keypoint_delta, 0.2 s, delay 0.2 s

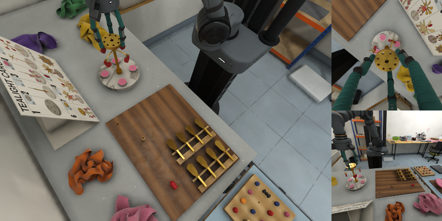R -166 484 539, 0 100 0, -76 0 -65, 73. Base. Camera 700, 7 89 45, 100 -8 0

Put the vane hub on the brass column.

R502502497495499495507500505 B500500500
